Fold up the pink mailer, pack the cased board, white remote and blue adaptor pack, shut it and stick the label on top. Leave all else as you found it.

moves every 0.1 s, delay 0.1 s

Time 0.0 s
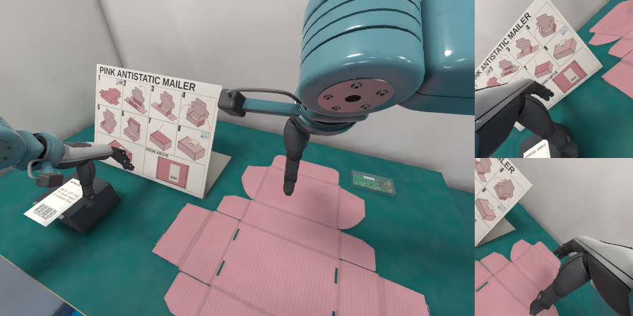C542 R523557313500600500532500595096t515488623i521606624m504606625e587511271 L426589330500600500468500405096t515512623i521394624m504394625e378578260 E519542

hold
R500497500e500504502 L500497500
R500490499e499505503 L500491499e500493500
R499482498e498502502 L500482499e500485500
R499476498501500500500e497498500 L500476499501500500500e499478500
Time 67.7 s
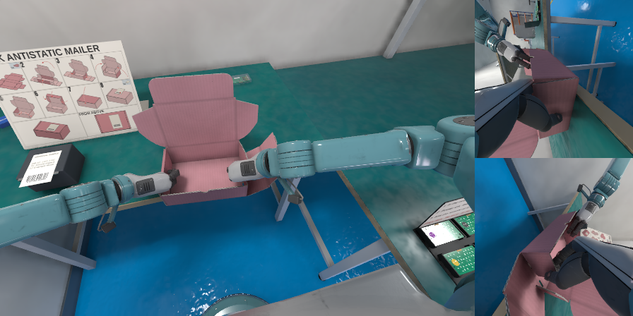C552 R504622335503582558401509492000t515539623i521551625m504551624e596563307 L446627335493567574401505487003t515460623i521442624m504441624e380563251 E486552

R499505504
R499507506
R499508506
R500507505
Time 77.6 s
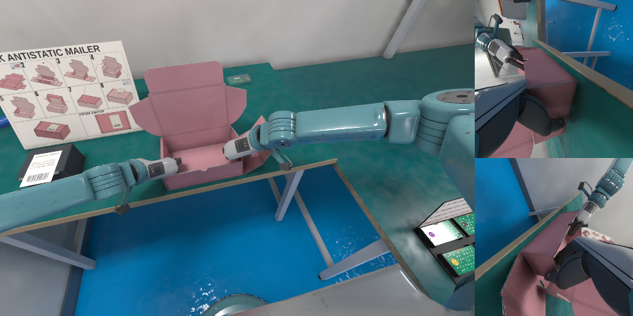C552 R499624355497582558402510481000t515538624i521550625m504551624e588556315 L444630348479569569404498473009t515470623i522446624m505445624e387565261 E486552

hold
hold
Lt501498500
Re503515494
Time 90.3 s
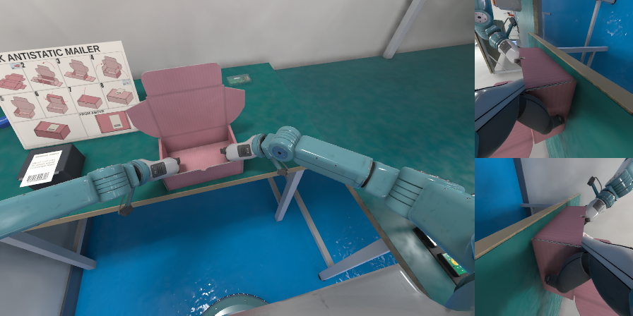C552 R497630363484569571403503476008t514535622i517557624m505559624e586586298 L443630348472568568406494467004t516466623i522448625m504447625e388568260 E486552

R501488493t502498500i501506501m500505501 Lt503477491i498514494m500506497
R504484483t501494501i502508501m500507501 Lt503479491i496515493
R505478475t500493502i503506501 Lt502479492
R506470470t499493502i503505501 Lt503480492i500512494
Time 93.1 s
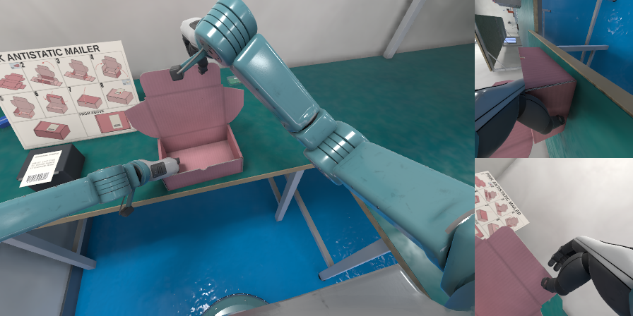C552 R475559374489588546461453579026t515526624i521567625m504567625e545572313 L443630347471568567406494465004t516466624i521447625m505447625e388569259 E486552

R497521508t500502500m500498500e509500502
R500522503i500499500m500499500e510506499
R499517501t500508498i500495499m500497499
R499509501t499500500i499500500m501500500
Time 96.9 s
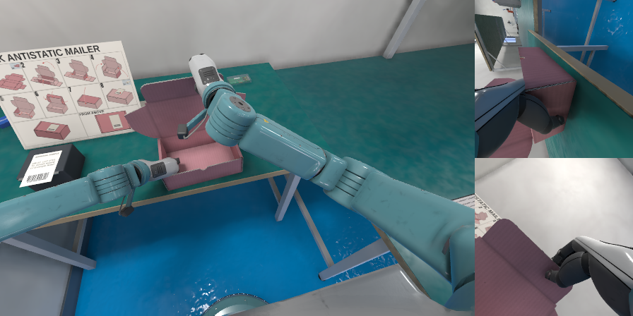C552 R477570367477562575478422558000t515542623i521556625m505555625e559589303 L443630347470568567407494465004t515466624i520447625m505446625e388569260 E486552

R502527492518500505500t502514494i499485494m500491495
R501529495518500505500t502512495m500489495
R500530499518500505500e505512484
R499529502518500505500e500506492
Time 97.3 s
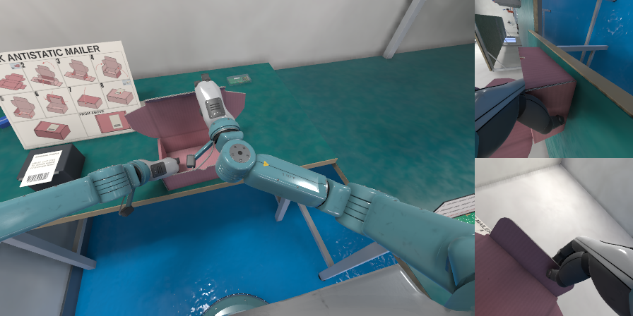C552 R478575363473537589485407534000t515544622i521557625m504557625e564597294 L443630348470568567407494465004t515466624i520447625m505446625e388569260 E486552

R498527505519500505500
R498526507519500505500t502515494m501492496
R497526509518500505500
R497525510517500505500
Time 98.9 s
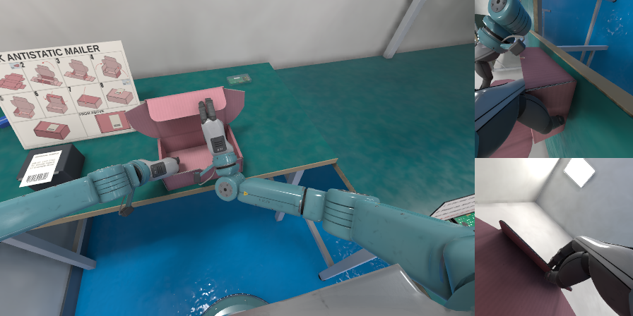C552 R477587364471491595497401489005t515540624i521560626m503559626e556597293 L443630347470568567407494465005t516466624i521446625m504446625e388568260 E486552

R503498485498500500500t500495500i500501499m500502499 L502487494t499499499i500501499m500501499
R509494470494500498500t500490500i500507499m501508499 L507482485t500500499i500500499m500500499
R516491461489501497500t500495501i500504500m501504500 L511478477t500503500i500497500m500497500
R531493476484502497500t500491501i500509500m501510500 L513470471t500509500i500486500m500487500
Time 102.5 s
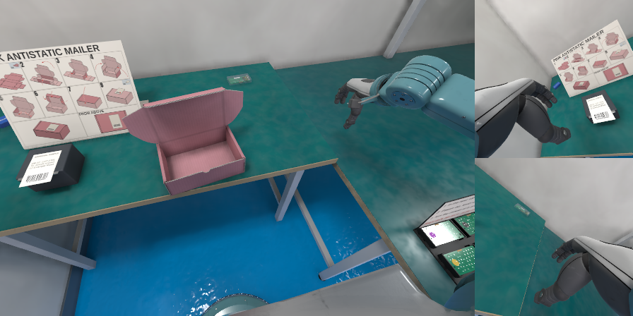C552 R576593368500598518501482598076t515501624i521592626m504592625e624556280 L351560301503598519562513422058t515490624i521417625m504417625e368535202 E486552

L474492490500484491500
L483495493500490495500
hold
hold
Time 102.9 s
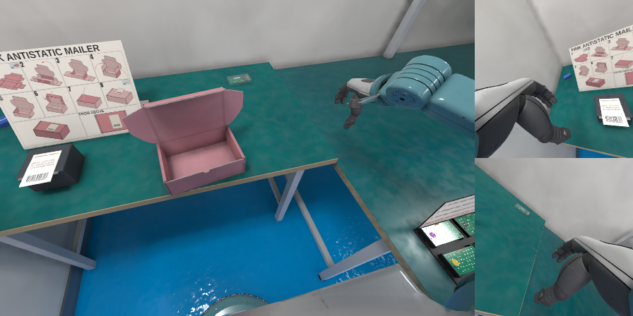C552 R576593368500598518501482598076t515501624i521592626m504592625e624556280 L341557297511597520577504437058t515490624i521417625m504417625e368535203 E486552

L500500501500500500500
hold
L500500500
hold
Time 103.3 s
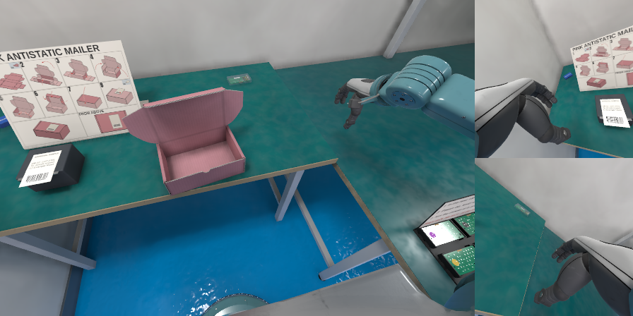C552 R576593368500598518501482598076t515501624i521592626m504592625e624556280 L341557297512597520578504437058t515490624i521417625m504417625e367535204 E486552

hold
R500500499
hold
R501500499
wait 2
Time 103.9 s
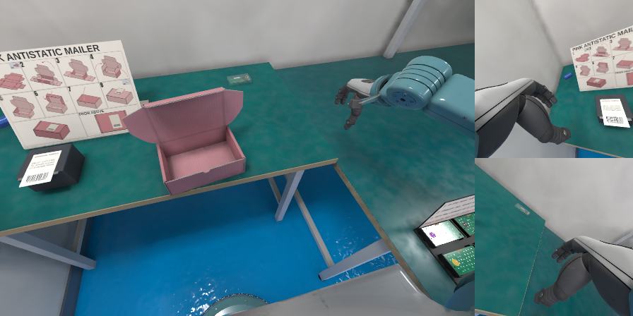C552 R576593367500598518501482598076t515501624i521592626m504592625e624556280 L341557297511597520578504437058t515490624i521417625m504417625e367535204 E486552

hold
B501502498
B504507493
B508515486
B512523478
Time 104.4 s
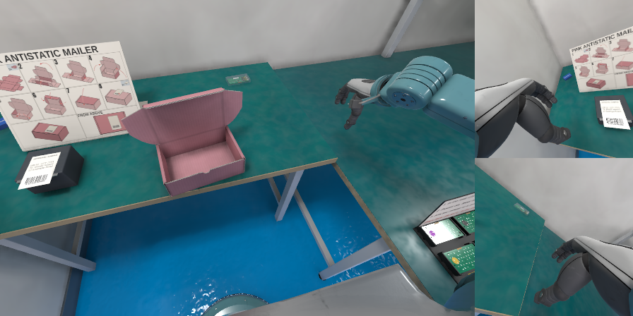C552 R576593367500598518501482598076t515501624i521592626m504592625e624556280 L340557297511597520578504437058t515490624i521417625m504417625e368535203 E486552

B516531471
B519537465
B523543459
R499500500 B526548454
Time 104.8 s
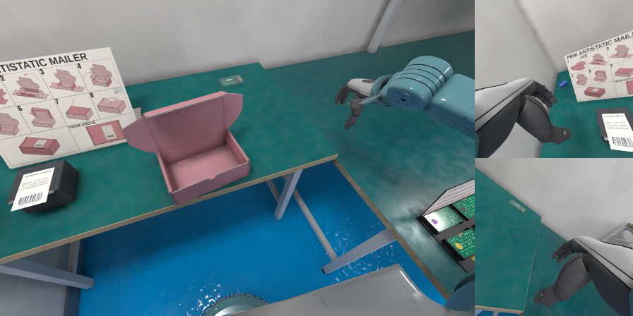C552 R576593367500598518501482598076t515501624i521592626m504592625e626556281 L341557297511597520578504437058t515490624i521417625m504417625e370535201 E486552

B529552450
B531556446
B532558443
B533559442
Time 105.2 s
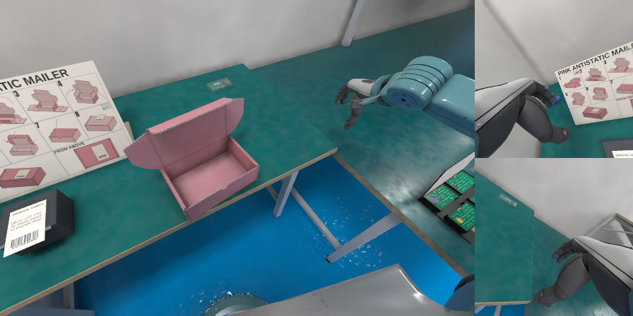C552 R576593367500598518501482598076t515501624i521592626m504592625e626556282 L341557297511597520578504437058t515490624i521417625m504417625e371535200 E486552

B534560442
B533560443
B532558444
B531555446
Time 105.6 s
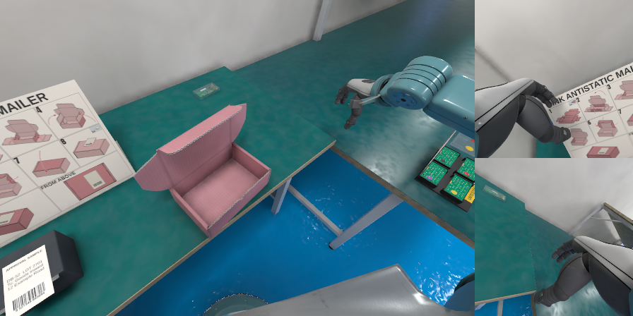C552 R576593367500598518501482598076t515501624i521592626m504592625e627555281 L341557297512597520578504437058t515490624i521417625m504417625e372535200 E486552

B529551450
B526547454
B522542459
B519536465
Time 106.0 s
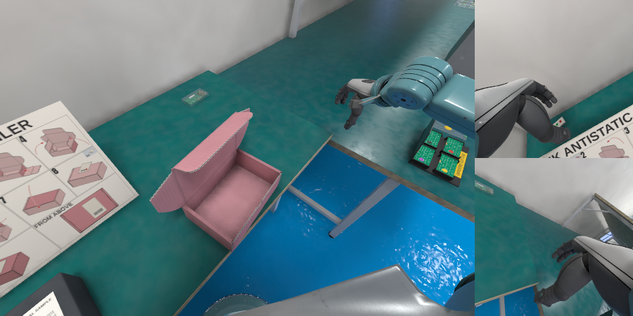C552 R576593367500598518501482598076t515501624i521592626m504592625e626556281 L341557297512597520578504437058t515490624i521417625m504417625e371535201 E486552

B516530472
B512523479
B507515486
B503507493
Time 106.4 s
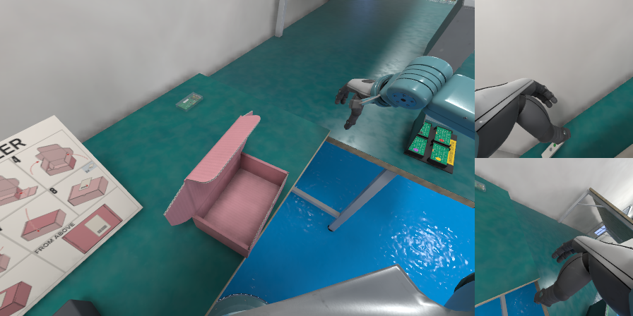C552 R576593367500598518501482598076t515501624i521592626m504592625e625556280 L341557297512597520578504437058t515490624i521417625m504417625e369535202 E486552

hold
hold
hold
hold
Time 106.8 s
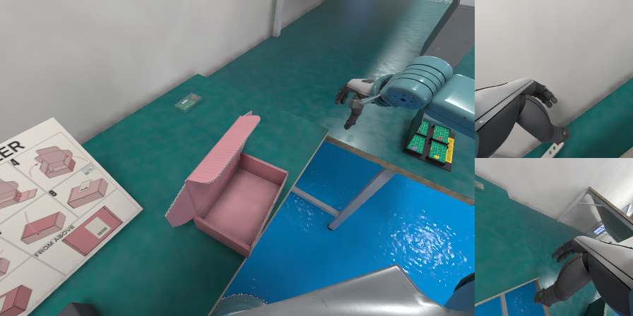C552 R576593367500598518501482598076t515501624i521592626m504592625e624556280 L341557297511597520578504437058t515490624i521417625m504417625e367535204 E486552

L500500500
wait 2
L489516491500496500500
L478532481501491499500
L472541475501490499500
L472540476501492499500
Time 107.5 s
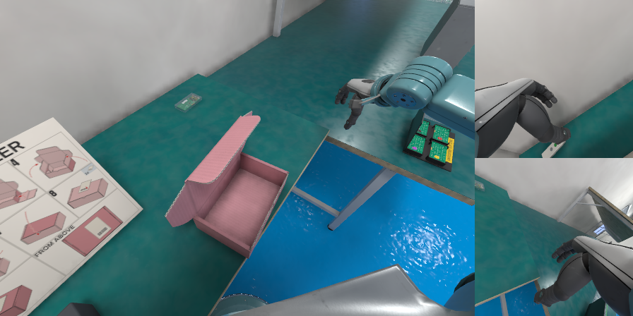C552 R576593367500598518501482598076t515501624i521592626m504592625e624556280 L336563293511597521581504442058t515490624i521417625m504417625e368534199 E486552

L473540478501495499500
L473540478501497498500
L472541478501498498500
L472541479
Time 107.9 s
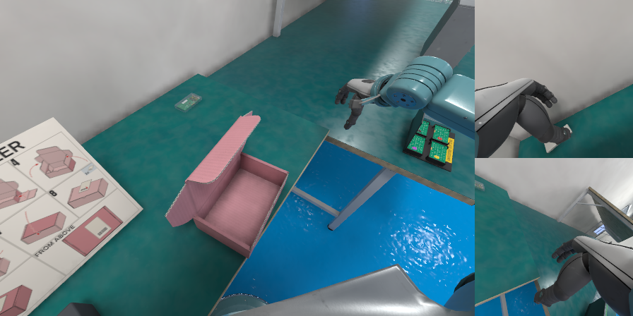C552 R576593367500598518501482598076t515501624i521592626m504592625e624556280 L325580284511597523586502449058t515490624i521417625m504417625e370532193 E486552

L473541480501500499500
L474542481
L475543482
L476545484499498501500
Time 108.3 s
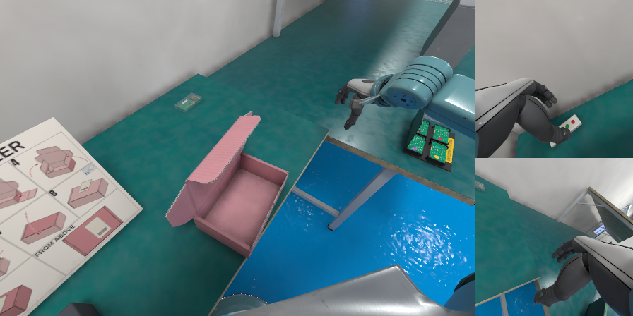C552 R576593367500598518501482598076t515501624i521592626m504592625e624556280 L314598276513596525586501449058t515490624i521417625m504417625e370534194 E486552

L477546487498495502500
L480544491498493503500
L488528495498495503500
L496510498
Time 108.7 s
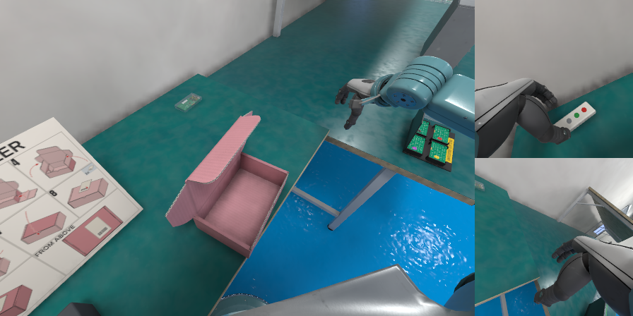C552 R576593367500598518501482598076t515501624i521592626m504592625e624556280 L304616270510597524589502454058t515490624i521417625m504417625e368540202 E486552

hold
L500500500
hold
hold
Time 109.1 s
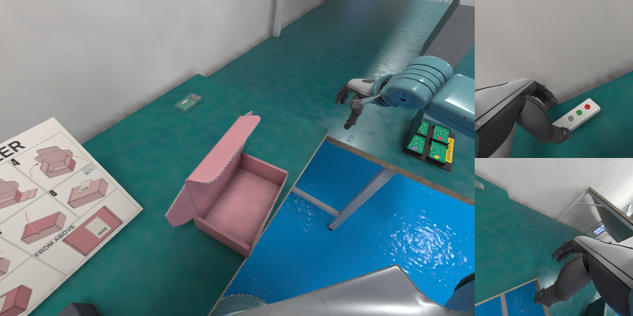C552 R576593367500598518501482598076t515501624i521592626m504592625e624556280 L303619269508597523590503456058t515490624i521417625m504417625e368541203 E486552

L500513500t500497500i500501500
L499526501500501500500t500493500i500504500m500502500
L499529501t500496500i500503500
L499523500t500496500
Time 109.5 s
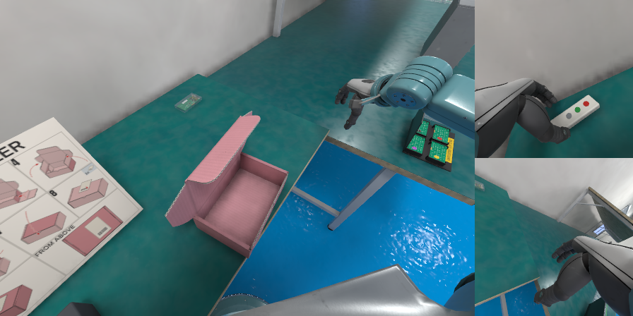C552 R576593367500598518501482598076t515501624i521592626m504592625e624556280 L303624270508597523589503455055t515487624i521418625m504417625e367543205 E486552

L500515500t500491500i500505500m500504500
L500510500t500499500i500501500m500501500
L500506500t500503500m500502500
hold
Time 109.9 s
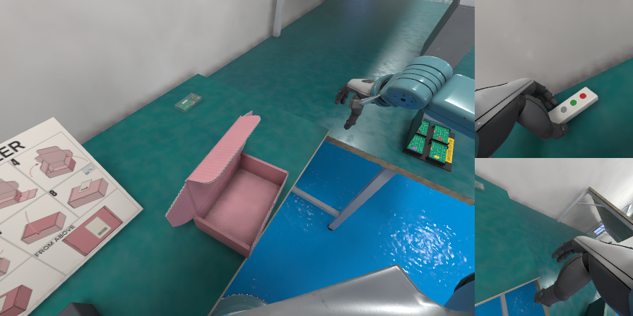C552 R576593367500598518501482598076t515501624i521592626m504592625e624556280 L303631270508597523589503455044t515480624i521423625m504420625e367547209 E486552

hold
hold
L500500500
Lt500495500i500505500m500505500
hold
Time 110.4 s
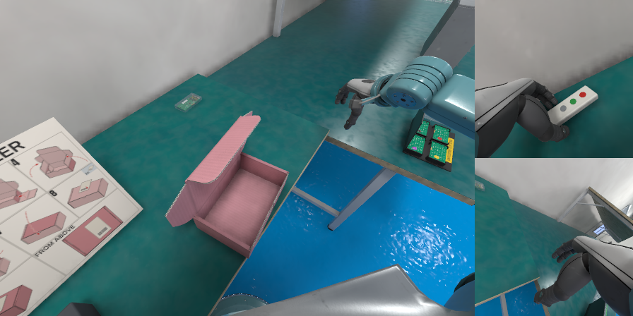C552 R576593367500598518501482598076t515501624i521592626m504592625e624556280 L303632270508597523589503455050t515486624i521421625m504421625e367548209 E486552

Li500505500m500505500
Lt500496500i500504500m500505500
Lt500496500i500504500m500505500
Li500504500m500505500
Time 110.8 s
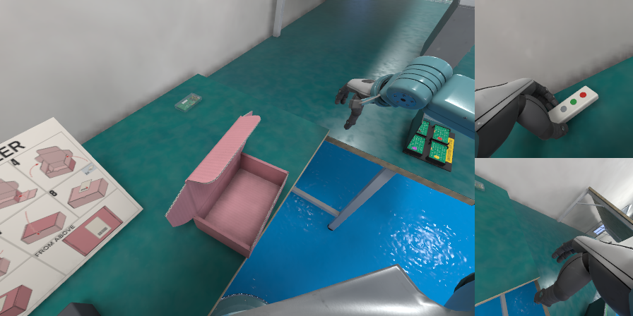C552 R576593367500598518501482598076t515501624i521592626m504592625e624556280 L303632270508597523589503455038t515480624i521427625m504427625e367548209 E486552

Lt500500501i500499500m500505500
Lt500501500i500499500m500502500
Lt500493499i500504499
Lt501485497i500509498m500503498
Lt501480495i500512497m500505498
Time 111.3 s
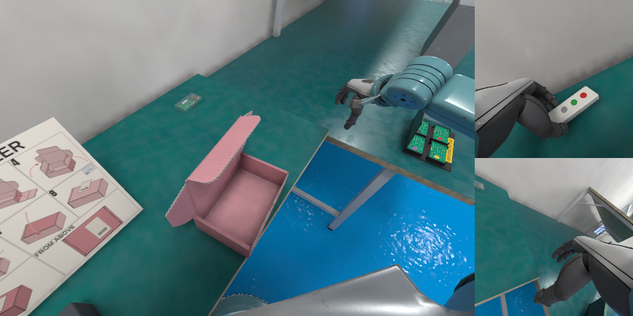C552 R576593367500598518501482598076t515501624i521592626m504592625e624556280 L303632270508597523589503455036t515480625i521428625m504430626e367548209 E486552

Lt501482496m500506498
Lt501482496i499512498m500507498
hold
hold
L500492500t502482496
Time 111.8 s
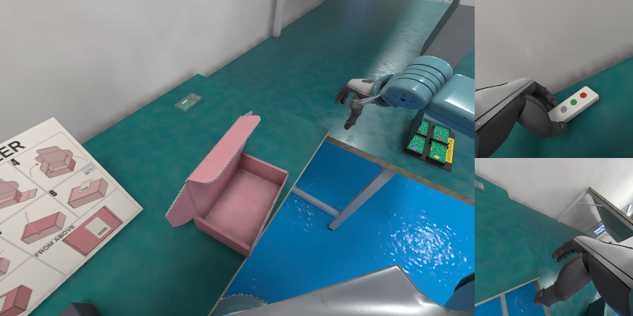C552 R576593367500598518501482598076t515501624i521592626m504592625e624556280 L303632270508597523589503455033t515478624i521430625m504430625e367548209 E486552

L502483501500501500500
L509471507501506498500
L518462514501511495500
L523458518501514495500
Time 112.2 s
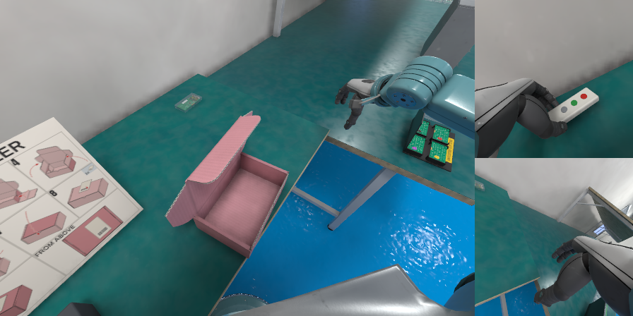C552 R576593367500598518501482598076t515501624i521592626m504592625e624556280 L304626271510597523588503452033t515478624i521430625m504430625e367544206 E486552

L526458520501514497500
L528460521500513498500
L529462521499512499500
L530463521499511500500
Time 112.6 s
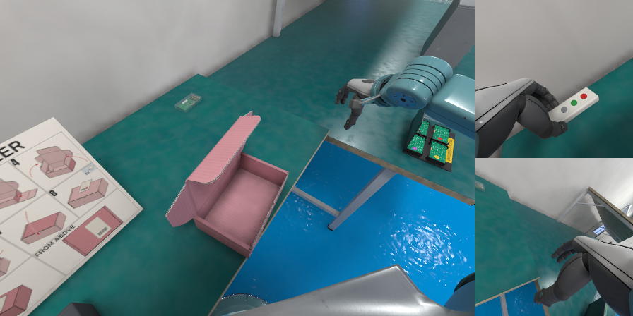C552 R576593367500598518501482598076t515501624i521592626m504592625e624556280 L315608279518596520577499436033t515478624i521430625m504430625e368538201 E486552

L531464522500510501500
L532465522500509502500
L532466522500509503500
L533467523500509503500
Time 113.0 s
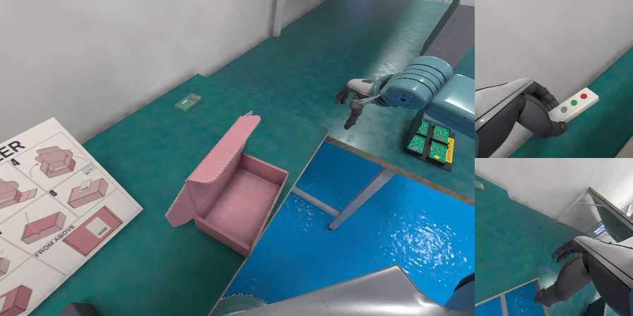C552 R576593367500598518501482598076t515501624i521592626m504592625e624556280 L328593287519597517567500426033t515478624i521430625m504430625e369535198 E486552

L534467523500508503500
L535468523500507503500
L535468522500507503500
L535468522500507503500
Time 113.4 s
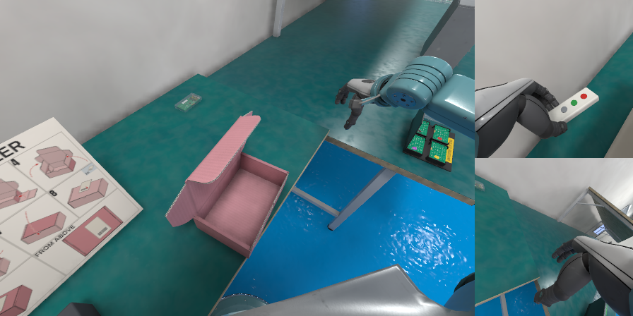C552 R576593367500598518501482598076t515501624i521592626m504592625e624556280 L342580297516598514558503418033t515478624i521430625m504430625e368535200 E486552

L534468522500506502500
L535468522500506502500
Re500500500 L535468522500505502500e497501526
L535467522500505501500
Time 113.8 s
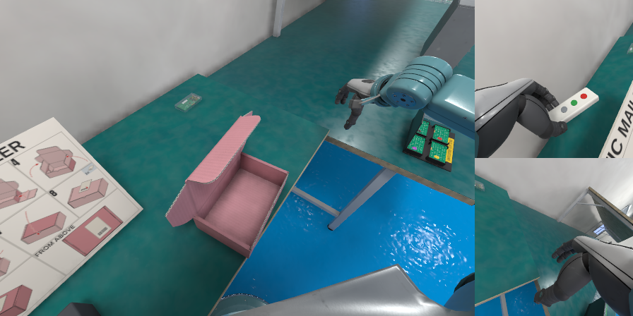C552 R576593367500598518501482598076t515501624i521592626m504592625e624556280 L356566306513598513550505413033t515478624i521430625m504430625e367537208 E486552

L532469520500504500500
L521482513500503499500
L508493505
hold
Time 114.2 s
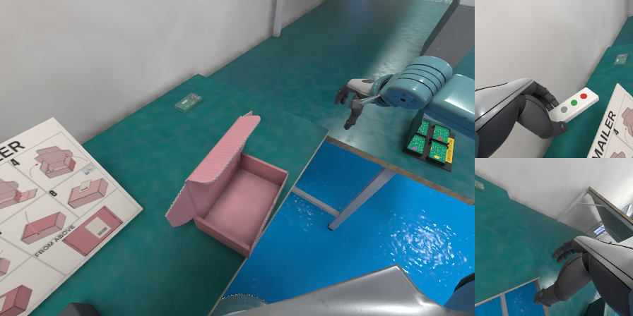C552 R576593367500598518501482598076t515501624i521592626m504592625e624556280 L369555313513598512545505411033t515478624i521430625m504430625e366536218 E486552

hold
hold
B500498502
B500494508
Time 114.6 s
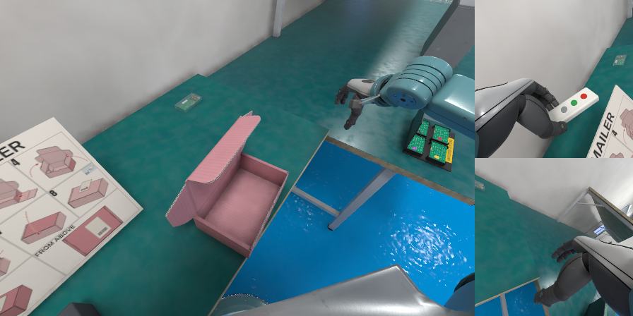C552 R576593367500598518501482598076t515501624i521592626m504592625e624556280 L369555314513598512545505411033t515478624i521430625m504430625e366536219 E486552

B500488518
B501482527
B501476536
B502470544
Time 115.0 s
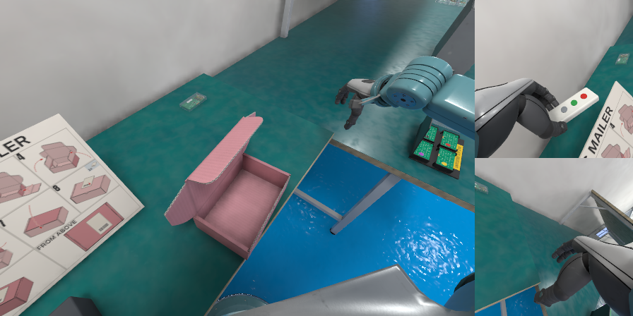C552 R576593367500598518501482598076t515501624i521592626m504592625e624556280 L369555314514598512545505411033t515478624i521430625m504430625e367537219 E486552

B502465552
B503461559
B503457565
B503453569
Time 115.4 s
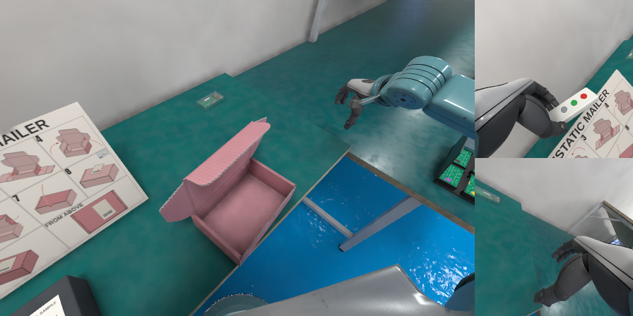C552 R576593367500598518501482598076t515501624i521592626m504592625e624556280 L369555314514598512545505411033t515478624i521430625m504430625e366537219 E486552

B504450573
B505448577
B505447580
B505446580
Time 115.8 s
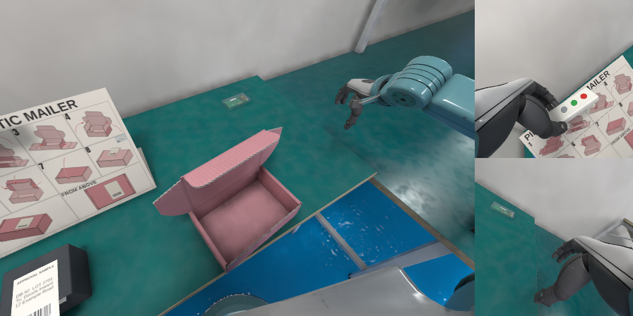C552 R576593367500598518501482598076t515501624i521592626m504592625e624556280 L369554314513598512545505411033t515478624i521430625m504430625e366537219 E486552

B505446580
B505447579
B504449577
B504452573
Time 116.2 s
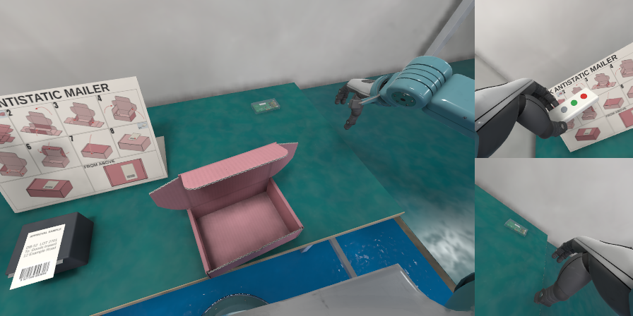C552 R576593367500598517501483598076t515501624i521592626m504592625e624556280 L369554314513598512545505411033t515478624i521430625m504430625e366537219 E486552

B504454569
B503457564
B503461558
B502466550
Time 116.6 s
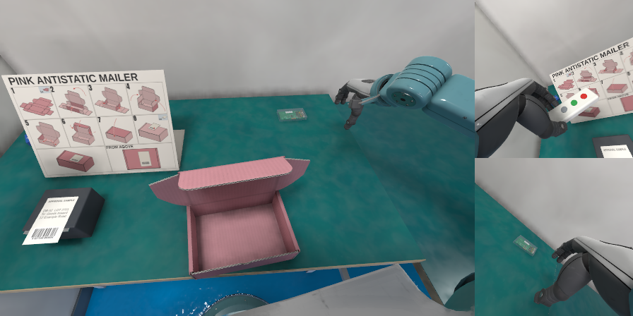C552 R576593367500598517501483598076t515501624i521592626m504592625e624556280 L369555314513598512545505411033t515478624i521430625m504430625e366537219 E486552

B502472542
B501477534
B501483526
B500489517
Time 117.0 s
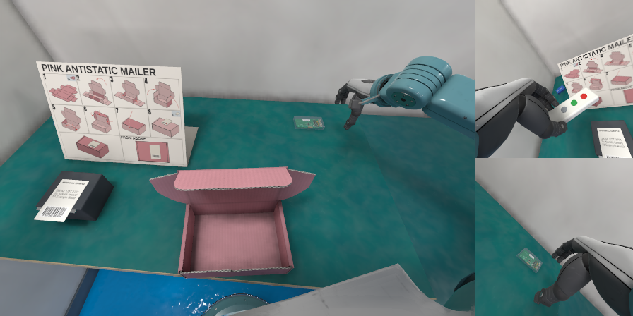C552 R576593367500598517501483598076t515501624i521592626m504592625e624556281 L369555314513598512545505411033t515478624i521430625m504430625e367537218 E486552

B500495508
hold
Lt501482496i500512497m500505499
hold
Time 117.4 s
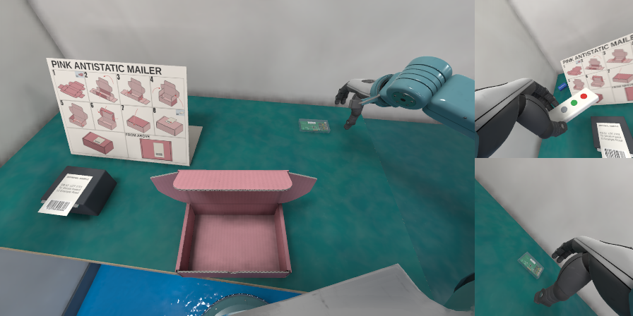C552 R576593367500598518501482598076t515501624i521592626m504592625e624556280 L369555314513598512545505411033t515478624i521430625m504430625e366537219 E486552

hold
R498510519497501503500 L517514498501507498500
R495520537495503505500 L534528496503514497500
R492526544494503506500 L542535495503518496500
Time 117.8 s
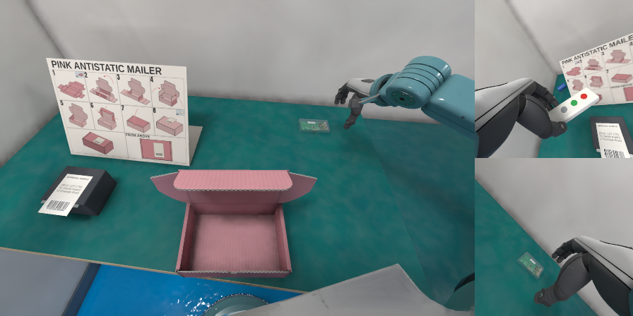C552 R576594370499599516502484599076t515501624i521592626m504592625e622558282 L371556314515598512541505409033t514478624i521430625m504430625e366537218 E486552

R494525540495503505500 L543534493502519496500
R495525535496502504500 L543533491502519496500
R495526531496501503500 L543533490502519495500
R496526528497501503500 L542532489501519495500
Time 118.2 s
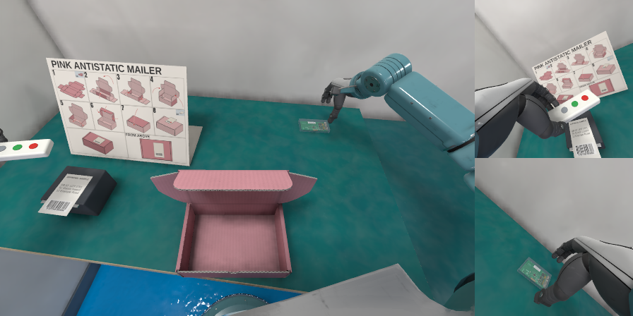C552 R573605386492599508506492600076t515501624i521592626m504592625e609569294 L389571311522597511517507402033t514478624i521430625m504430626e367539212 E486552

R497527524498501502500 L541531488500519496500
R498526519499501501500 L541529487500519496500
R498524515500501501500 L541528486499519496500
R498516509 L541527484499519497500
